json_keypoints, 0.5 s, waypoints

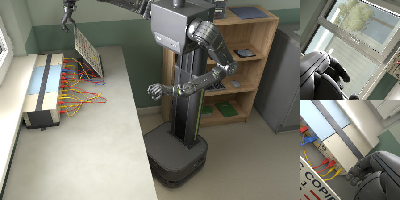R 391 -593 1090, -35 13 -93, 87 -32 -38, 35, tips 13 15 104, 18 63 105, 3 63 105, -11 63 102, -23 65 92. L 338 105 934, 83 -27 -49, -37 40 -84, 13, tips 14 -21 90, 14 -57 92, 5 -36 62, -8 -34 56, -18 -33 50. Base. Camera 1077 945 1783, -52 -59 -62, -75 66 1
{"right": {"points": [433.0, -608.6, 1200.7, 366.6, -584.5, 1099.9, 414.6, -602.3, 1079.1], "thumb": [12.9, 15.2, 104.2], "index": [17.6, 63.1, 105.3], "middle": [3.4, 63.0, 105.3], "ring": [-10.8, 63.1, 101.6], "little": [-23.1, 65.1, 92.0]}, "left": {"points": [238.8, 137.1, 993.0, 331.9, 111.3, 920.0, 344.0, 98.1, 947.3], "thumb": [14.2, -21.4, 90.3], "index": [14.2, -57.4, 91.6], "middle": [4.8, -36.1, 62.0], "ring": [-8.3, -33.7, 55.8], "little": [-17.8, -33.0, 50.2]}, "base": [0.0, 0.0, 0.000]}

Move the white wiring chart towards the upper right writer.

{"right": {"points": [423.0, -553.0, 1209.6, 361.4, -516.4, 1105.2, 434.6, -544.5, 1083.7], "thumb": [12.8, 2.0, 104.2], "index": [17.6, 76.5, 105.3], "middle": [3.4, 76.4, 105.3], "ring": [-10.8, 76.5, 101.6], "little": [-23.1, 77.6, 91.0]}, "left": {"points": [238.7, 137.2, 993.0, 331.8, 111.5, 919.9, 343.9, 98.2, 947.5], "thumb": [14.1, -21.1, 90.7], "index": [14.3, -57.4, 91.4], "middle": [4.8, -36.2, 62.2], "ring": [-8.4, -33.8, 55.7], "little": [-17.7, -33.0, 50.3]}}
